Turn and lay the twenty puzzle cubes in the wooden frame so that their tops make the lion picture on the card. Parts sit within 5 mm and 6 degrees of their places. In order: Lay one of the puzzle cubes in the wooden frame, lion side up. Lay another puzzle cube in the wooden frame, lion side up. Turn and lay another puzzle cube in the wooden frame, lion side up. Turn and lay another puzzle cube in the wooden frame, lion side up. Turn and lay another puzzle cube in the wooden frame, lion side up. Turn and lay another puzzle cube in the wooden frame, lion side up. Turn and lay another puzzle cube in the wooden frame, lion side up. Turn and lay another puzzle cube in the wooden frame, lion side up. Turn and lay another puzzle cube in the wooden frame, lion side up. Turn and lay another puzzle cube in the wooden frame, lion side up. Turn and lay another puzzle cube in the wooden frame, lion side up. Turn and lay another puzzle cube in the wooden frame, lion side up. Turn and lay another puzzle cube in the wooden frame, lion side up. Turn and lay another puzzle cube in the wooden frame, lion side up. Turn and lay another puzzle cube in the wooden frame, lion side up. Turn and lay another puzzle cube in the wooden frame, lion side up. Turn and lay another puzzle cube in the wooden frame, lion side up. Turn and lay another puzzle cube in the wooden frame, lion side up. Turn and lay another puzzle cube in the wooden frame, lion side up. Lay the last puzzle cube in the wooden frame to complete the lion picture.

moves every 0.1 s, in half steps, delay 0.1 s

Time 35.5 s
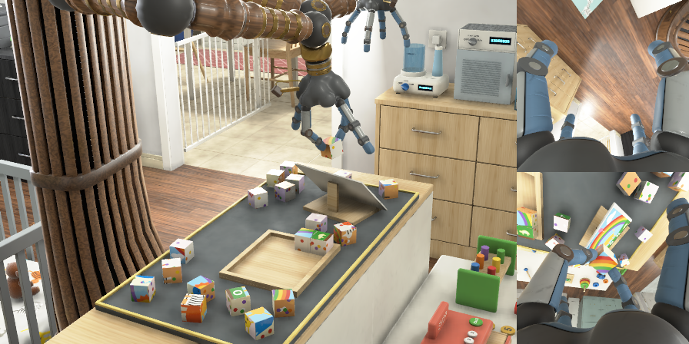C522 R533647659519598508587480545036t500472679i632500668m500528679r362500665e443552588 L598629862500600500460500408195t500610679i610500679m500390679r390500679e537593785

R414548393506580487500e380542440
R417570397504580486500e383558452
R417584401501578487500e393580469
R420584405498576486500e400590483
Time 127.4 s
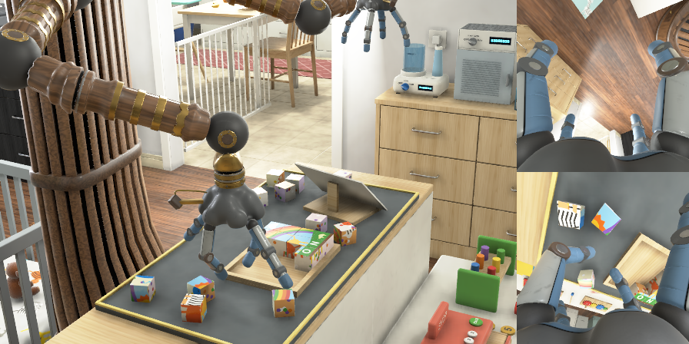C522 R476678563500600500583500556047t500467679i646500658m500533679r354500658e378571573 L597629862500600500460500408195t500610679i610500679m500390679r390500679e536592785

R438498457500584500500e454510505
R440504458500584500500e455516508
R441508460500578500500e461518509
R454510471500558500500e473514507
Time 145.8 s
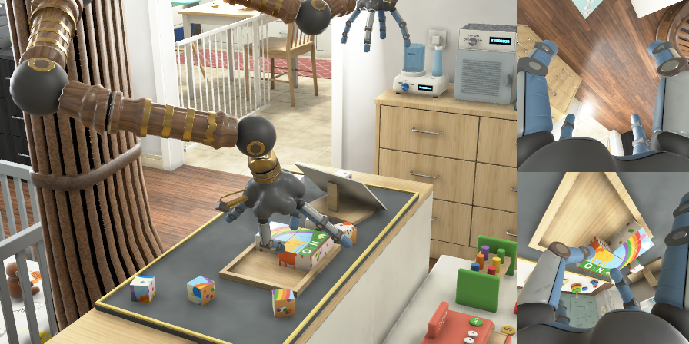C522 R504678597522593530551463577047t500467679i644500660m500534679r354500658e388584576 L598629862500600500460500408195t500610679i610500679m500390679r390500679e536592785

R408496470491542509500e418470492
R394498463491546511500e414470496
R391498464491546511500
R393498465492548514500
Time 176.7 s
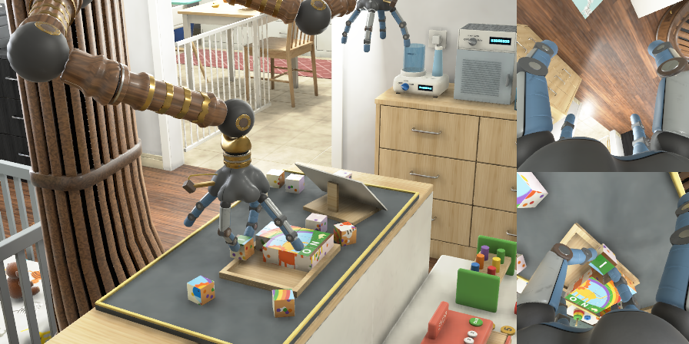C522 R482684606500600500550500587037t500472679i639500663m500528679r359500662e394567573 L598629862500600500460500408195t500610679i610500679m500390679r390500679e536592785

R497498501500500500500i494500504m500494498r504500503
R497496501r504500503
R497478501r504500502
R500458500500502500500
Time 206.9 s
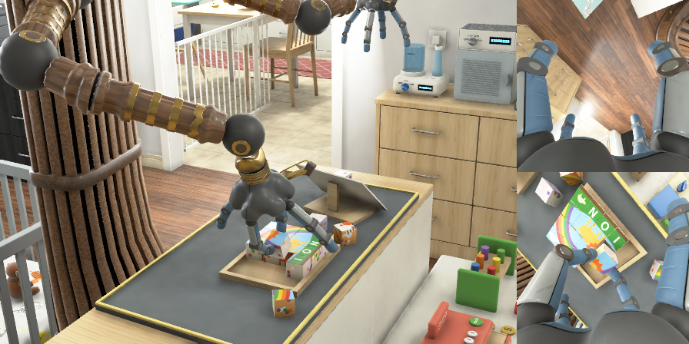C522 R500674586519593532454537420036t500472679i632500668m500528679r368500668e388571573 L598629862500600500460500408195t500610679i610500679m500390679r390500679e536592785

hold
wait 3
R495508502t500505497m500495498r500500501
R492518503501500498500
R495530502
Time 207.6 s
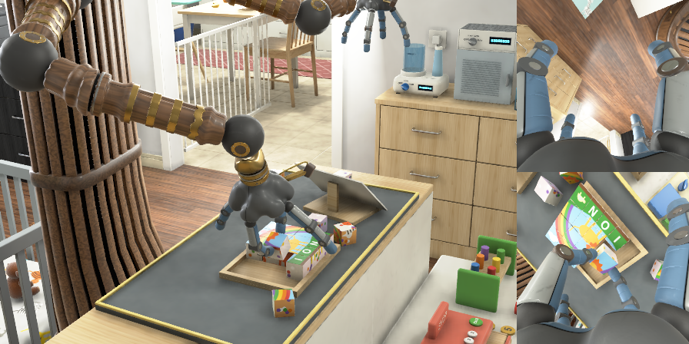C522 R499676587520593532454538420036t500473679i632500668m500528679r367500668e388573574 L598629862500600500460500408195t500610679i610500679m500390679r390500679e536592785

R497536501
R504534502t500504499r499500499
R506526501
R506516501500500500500
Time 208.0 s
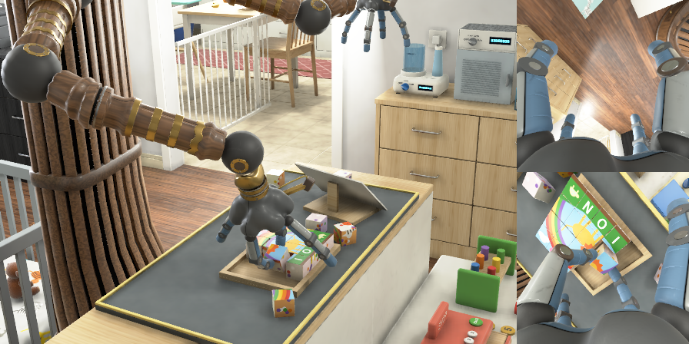C522 R500684587520592533454538420036t500473679i632500668m500528679r367500668e390578575 L598629862500600500460500408195t500610679i610500679m500390679r390500679e536592785

R503508499t500503499m500496499r500500499
R500502500t500501499m500498499r501500500
Rt500499500m500501500
R501498503t500498500r500500501
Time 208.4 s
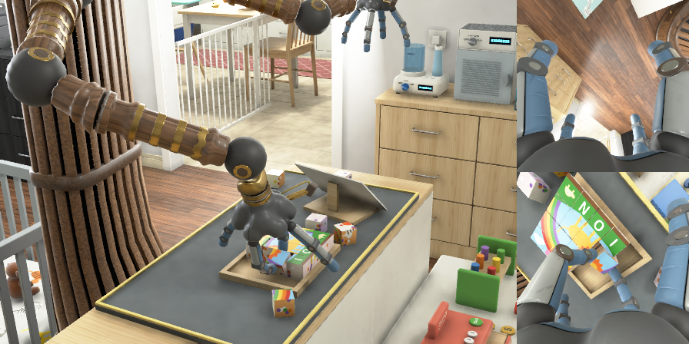C522 R501685586520592533454538420037t500472679i632500668m500529680r368500668e390579575 L598629862500600500460500408195t500610679i610500679m500390679r390500679e536592785

R502498505t500498500m500502500
R502498510t500498500m500502500e515496500
R505496513t500496500m500504500
R507496514i503500498r497500498
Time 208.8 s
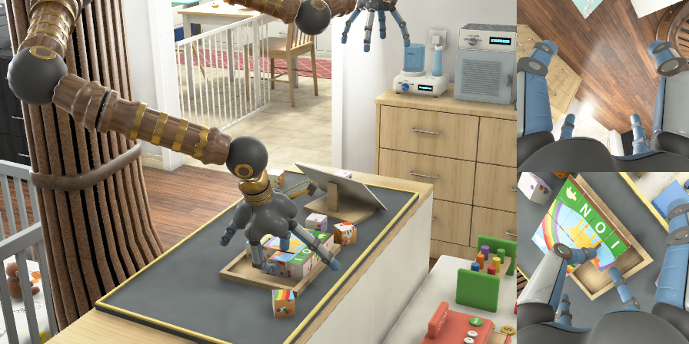C522 R502685588520592533454538420043t500469679i632500668m500532680r368500669e392578575 L598629862500600500460500408195t500610679i610500679m500390679r390500679e536592785

R506498516i508500494m500502499r492500494
R503498512i511500492r492500493
R501500507i509500493r494500495
Rr495500496
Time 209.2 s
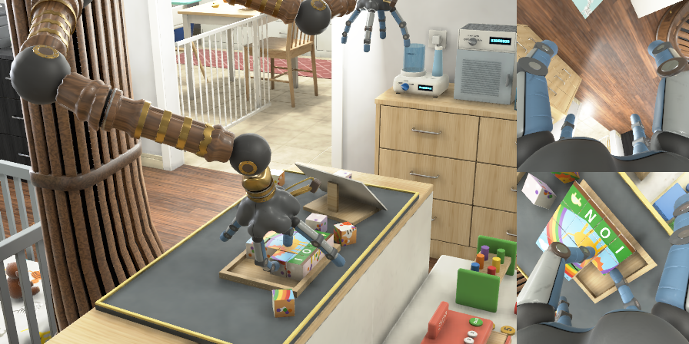C522 R503685590520592532454538420047t500467679i642500661m500534679r362500665e393578575 L598629862500600500460500408195t500610679i610500679m500390679r390500679e536592785

R499498502r492500493
Rr495500496
Rr496500496
hold
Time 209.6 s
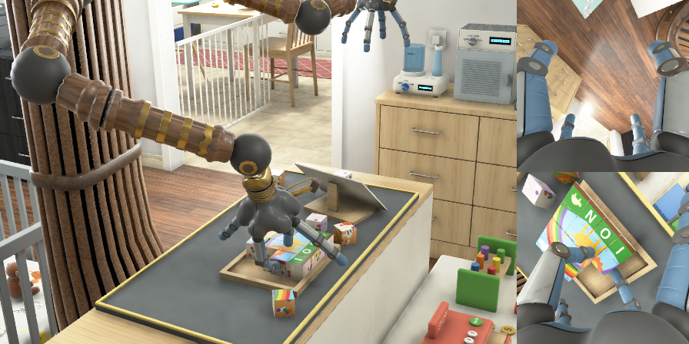C522 R503685590520592533454538420048t500467679i644500659m500534679r357500660e393579575 L598629862500600500460500408195t500610679i610500679m500390679r390500679e536592785

R496498498r499500499
R496494498
R496474498i501500499
R497456501500498500500i502500499r499500499
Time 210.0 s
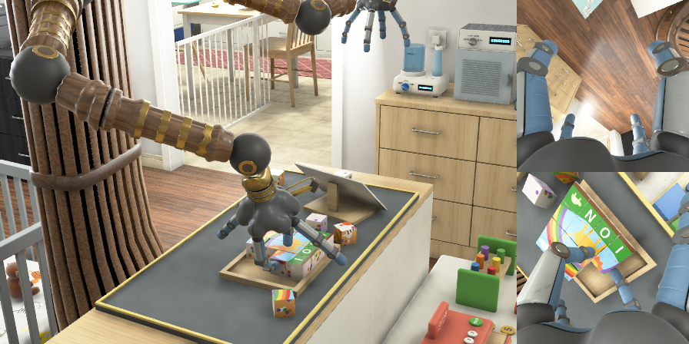C522 R503683590520592533454538420048t500467679i644500659m500534679r356500659e392577575 L598629862500600500460500408195t500610679i610500679m500390679r390500679e536592785

R503460503498486499500
R510478511497468501500i501500499e546484501
R520492518495444502500r499500499
R529496524491424500500
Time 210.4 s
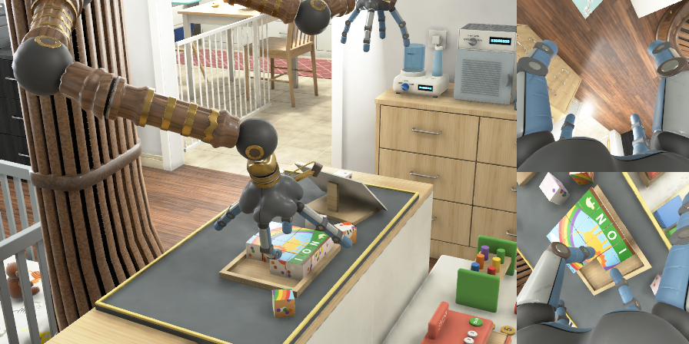C522 R505677592512593534475536410048t500467679i645500658m500534679r355500658e399574575 L597629862500600500460500408195t500610679i610500679m500390679r390500679e536592785

R533498528492414499500e607500522
R533496530492410499500e607492526
R532496532491410496500e597492528
R530496531492410494500e592492530
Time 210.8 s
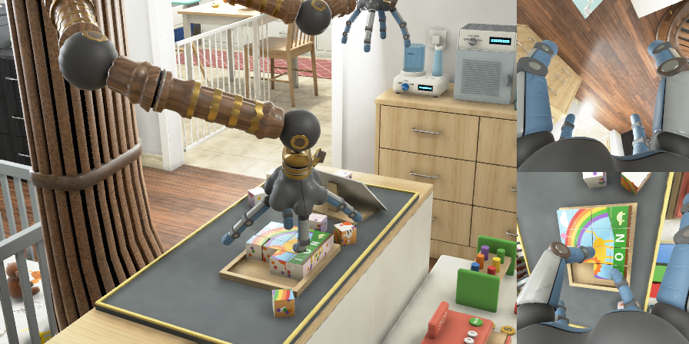C522 R512677597492595529538530413048t500467679i646500657m500534679r354500658e419572579 L598629862500600500460500408195t500610679i610500679m500390679r390500679e536592785

R528498530493410492500e583492531
R528498530494412493500e574494531
R530498531495412491500e567496530
R528498530497410492500e559492529
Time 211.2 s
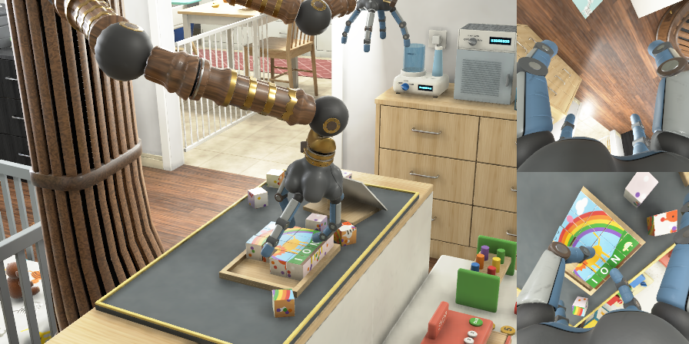C522 R518677603482597517583524449048t500467679i646500657m500534679r354500658e430571583 L598629862500600500460500408195t500610679i610500679m500390679r390500679e536592785

R526498529500410491500e548494526
R525498531500412489500e540498523
R524498529502412490500e537496521
R524498529503410493500e538494522
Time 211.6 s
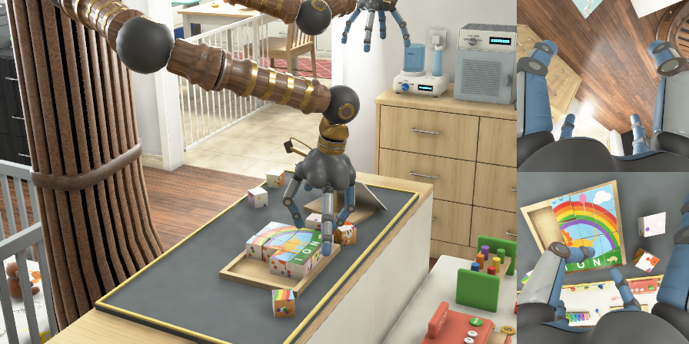C522 R525677610482598503596516523048t500467679i646500657m500534679r354500658e441568589 L598629862500600500460500408195t500610679i610500679m500390679r390500679e536592785

R524498529505410494500e529502519
R526498529508412493500e525504518
R525498527507412494500e527500519
R525500527509412495500e529500519
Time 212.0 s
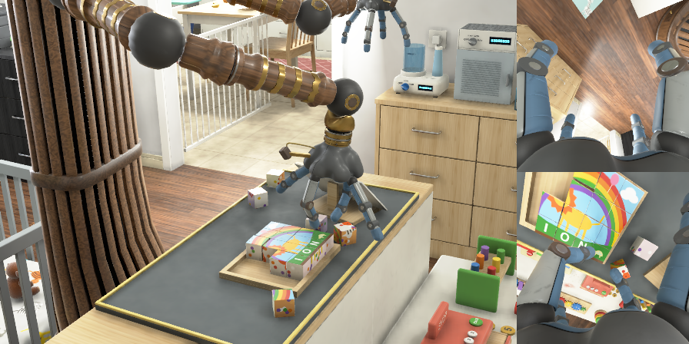C522 R531677616487599497560510579048t500467679i646500657m500534679r354500658e446567592 L598629862500600500460500408195t500610679i610500679m500390679r390500679e536592785

R525498527508412497500e526506520
R526498525507412499500e528504521
R523506526509412500500e532510526
R522512523508418501500e532514527
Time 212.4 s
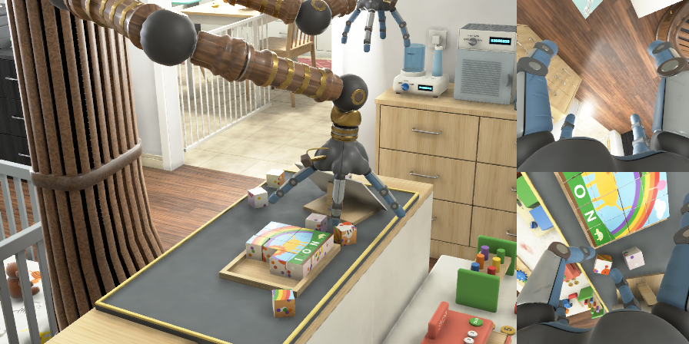C522 R537678621490599496496503600048t500467679i646500657m500534679r354500658e452567595 L598629862500600500460500408195t500610679i610500679m500390679r390500679e536593785

R518514519506438501500e528516526
R510516511504460502500e521514521
R502508505502480501500e513512515
R498500499
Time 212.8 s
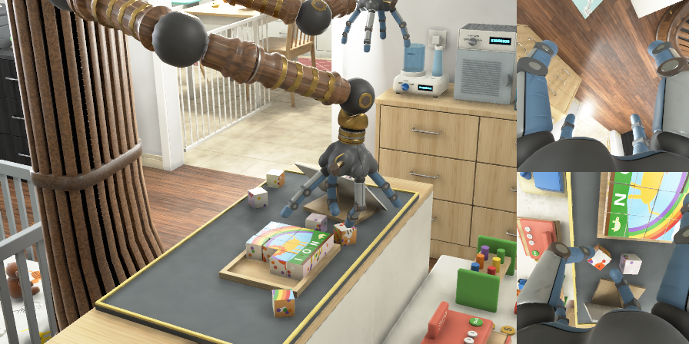C522 R541681624489599496462500593048t500467679i646500657m500534679r354500658e455569599 L598629862500600500460500408195t500610679i610500679m500390679r390500679e536592785

hold
hold
hold
hold
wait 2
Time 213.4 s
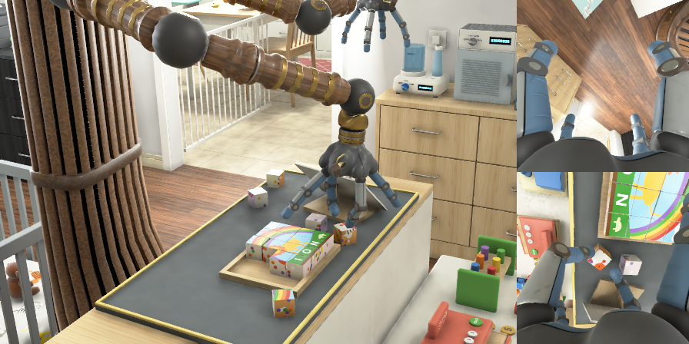C522 R541681624489599496463500593048t500467679i646500657m500534679r354500658e455569599 L598629862500600500460500408195t500610679i610500679m500390679r390500679e536592785

R496498498
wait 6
R498516499
R498532499501498498500
R496534500
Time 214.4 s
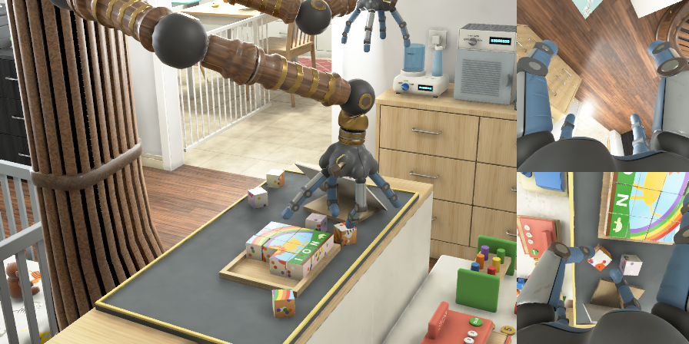C522 R541683624490599496463500593048t500467679i646500657m500534679r354500658e455572600 L598629862500600500460500408195t500610679i610500679m500390679r390500679e536592785

R496524500t500503500m500497500
R498514499t500509500m500491500
Rt500504500m500497500
R496500500t500504498i496500503m500494498r504500503
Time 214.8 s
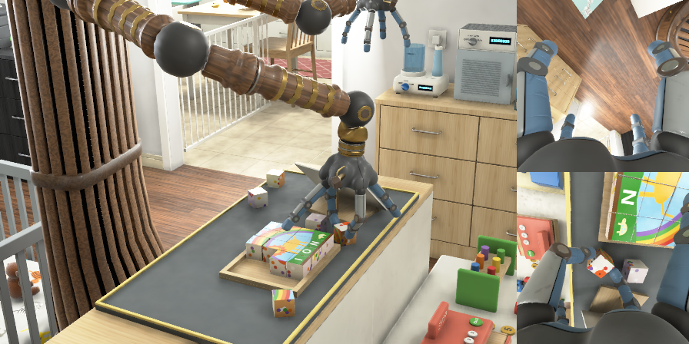C522 R541688624490599496462500593038t500472679i646500657m500530679r354500658e455574600 L598629862500600500460500408195t500610679i610500679m500390679r390500679e536592785

Rt500503498i495500505m500495498r507500506
Rt500505498i494500505m500494498r508500506
Ri493500505r507500505
R498496499i494500504r507500505
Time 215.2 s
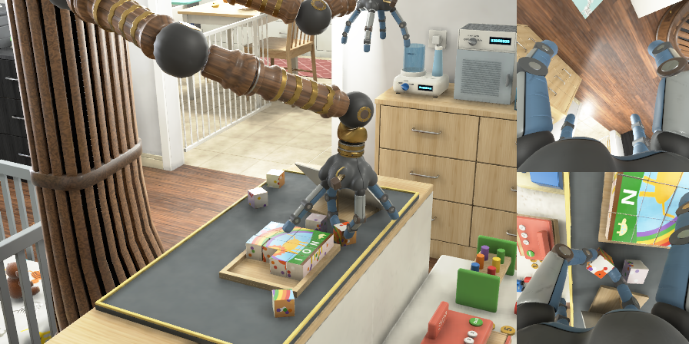C522 R541688624490599496462500592036t500473679i640500662m500529679r361500663e455574600 L598629862500600500460500408195t500610679i610500679m500390679r390500679e536592785

R497482501i494500505e507490503
R494462499498502499500r504500503e504476495
R479442493499508497500e486466478
R456432487501514498500e463460461
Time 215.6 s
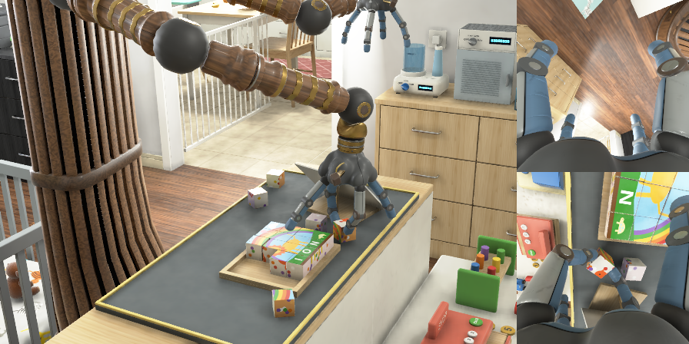C522 R540683624491599495463501593036t500473679i634500667m500529679r367500667e453569597 L598629862500600500460500408195t500610679i610500679m500390679r390500679e536592785

R422438474503526497500t500503499i501500499e431462443
R395454466503536497500
R379476461502540495500
R375492461502542495500i499500500e385492444
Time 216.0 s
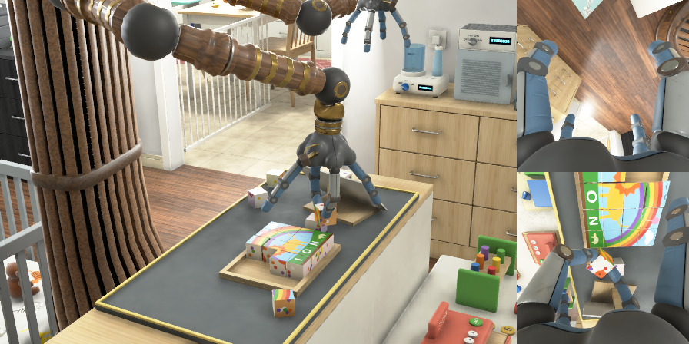C522 R522671619494600498484501599036t500473679i634500667m500529679r368500668e432561583 L598629862500600500460500408195t500610679i610500679m500390679r390500679e537593785

R374500463502544496500e387490454
R377500462502542496500i498500501
R378500465502542496500
R378502465502542496500
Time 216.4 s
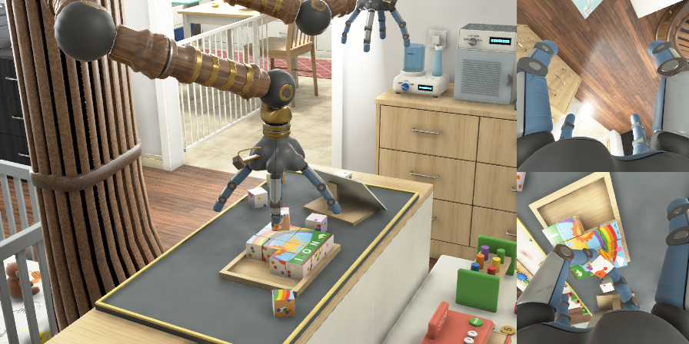C522 R496671611498600500516501599036t500473679i632500668m500529679r368500668e404559573 L598629862500600500460500408195t500610679i610500679m500390679r390500679e537593785

R380514466500542496500e383500487
R385530468499538497500
R414548477499528497500
R446560484500518500500
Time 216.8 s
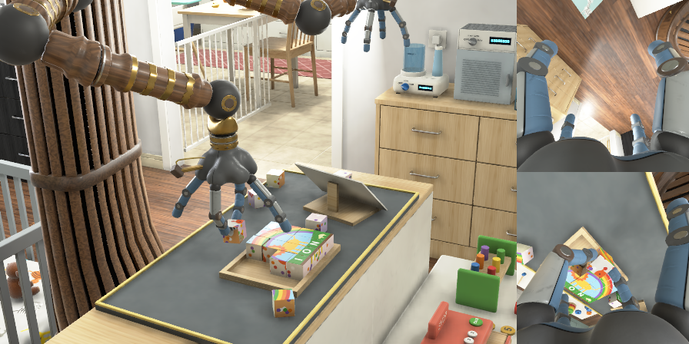C522 R473674604502600499542500591036t500473679i632500668m500529679r368500668e383559572 L597629862500600500460500408195t500610679i610500679m500390679r390500679e537593785

R475552493499510502500
R495536498
R509518495
R517502492
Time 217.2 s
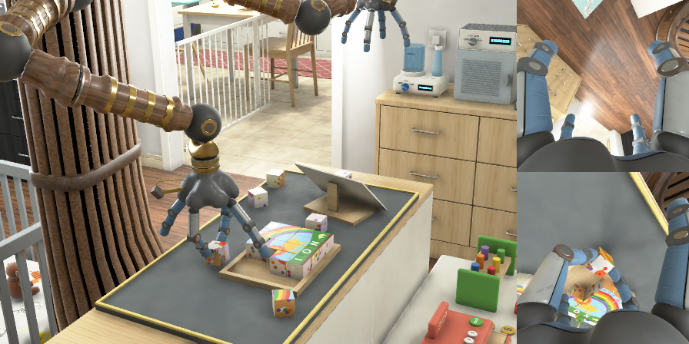C522 R466686602502600499551500586036t500473679i632500668m500529679r368500668e378567573 L598629862500600500460500408195t500610679i610500679m500390679r390500679e537593785

R521490488
R524484487
R529484484
R532490482e533496500
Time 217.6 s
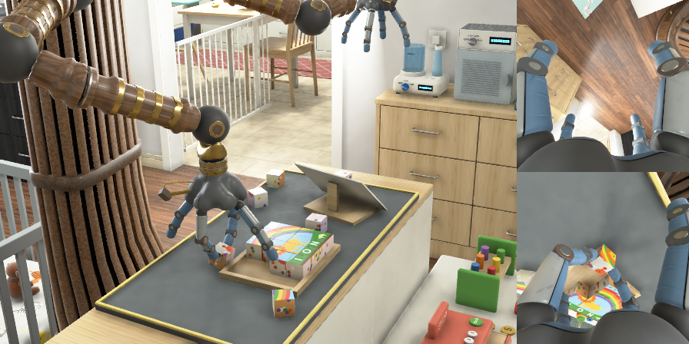C522 R472684599502600499550500586036t500473679i632500668m500529679r368500668e382567572 L598629862500600500460500408195t500610679i610500679m500390679r390500679e537593785

R532500483e530502501
R527506484e528508502
R515508491e519512502
R506508496499500497500e513506501
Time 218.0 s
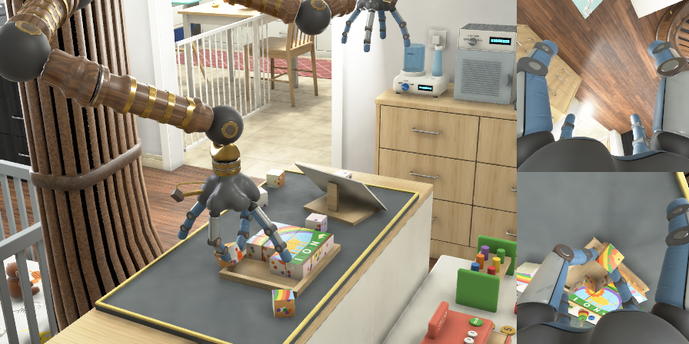C522 R478685595501600499550500586036t500473679i632500668m500529679r368500668e387567573 L598629862500600500460500408195t500610679i610500679m500390679r390500679e536592785

R501508498e508506501
R497506501t500503499m500496498
R497504501500500500500t500501500m500499500
Rt500499500m500501500
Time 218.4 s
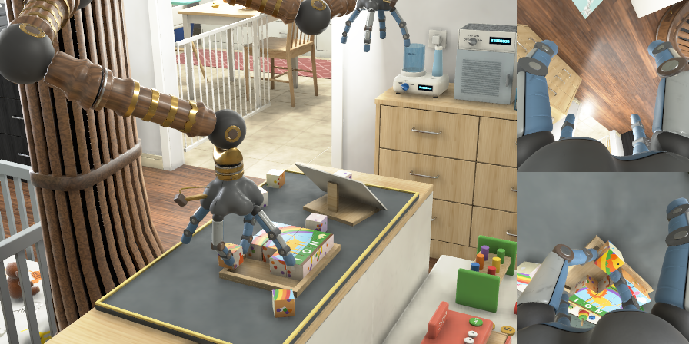C522 R479687595502600499550500586036t500473679i632500668m500528679r368500668e387568573 L597629862500600500460500408195t500610679i610500679m500390679r390500679e536592785

Rt500498500m500501500
Rt500498500m500502500
Rt500497500m500503500
Rt500496500m500504500
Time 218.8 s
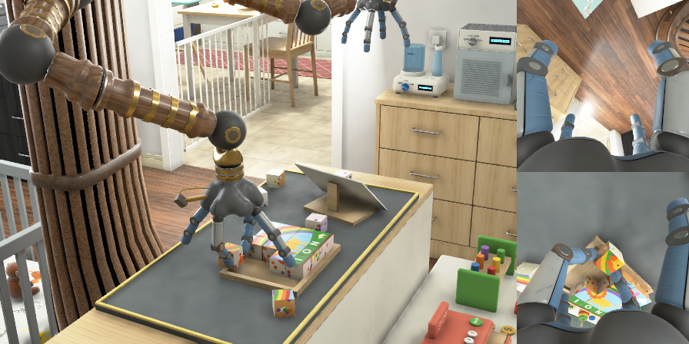C522 R479687594502600499550500586040t500471679i632500668m500530679r368500668e387568573 L598629862500600500460500408195t500610679i610500679m500390679r390500679e536592785

Ri506500496m500503500r494500496
Ri510500493m500501500r490500493
Ri511500492r489500492
R497498501i508500494r492500494
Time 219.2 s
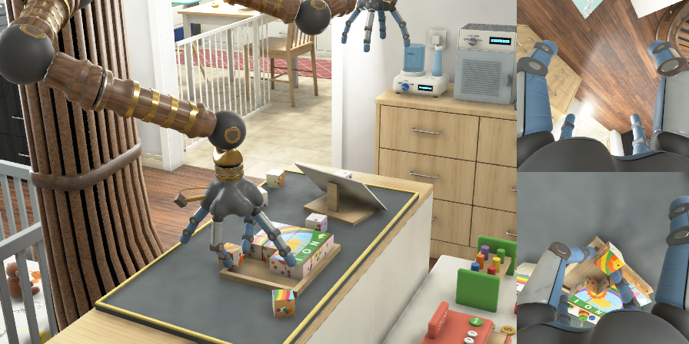C522 R479687594502600499550500586047t500467679i639500663m500533679r361500663e387568573 L598629862500600500460500408195t500610679i610500679m500390679r390500679e536592785

R494494504i505500496r495500496
R490490507501500503500
R486488507i501500499r499500499
R485488509t500504500i501500499m500496500
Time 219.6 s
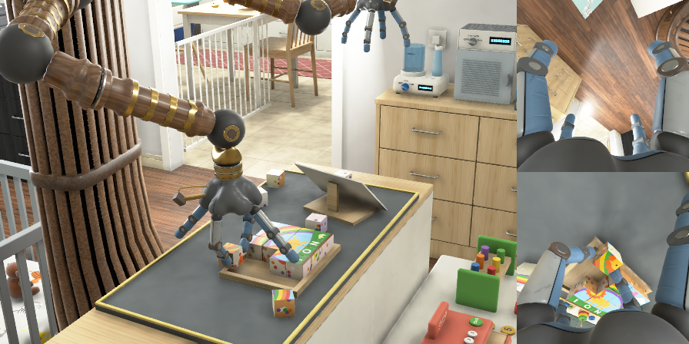C522 R478685595501600499550500586047t500467679i645500658m500533679r355500658e386567573 L598629862500600500460500408195t500610679i610500679m500390679r390500679e536592785

R489492506502500501500t500509500m500491500
Rt500502499m500497499
R497498501t500504498i497500503m500494497r503500502
Ri495500505r505500504
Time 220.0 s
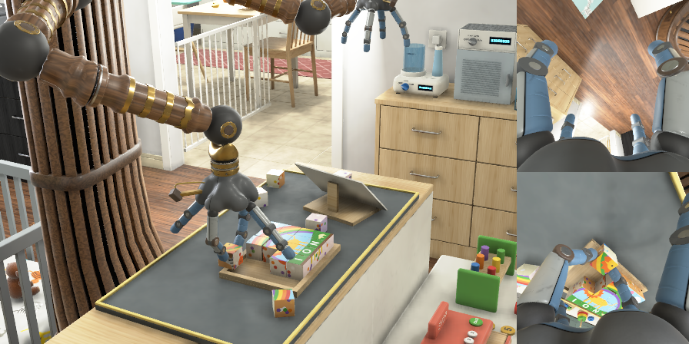C522 R476684596501600500550500586038t500471679i646500658m500529679r354500658e385566572 L597629862500600500460500408195t500610679i610500679m500390679r390500679e536592785

Rt500506499i494500505m500494499r507500506
Rt500505499i495500504m500495499r507500506
R499496502r508500506
R499476502i501500499m500494498r504500503
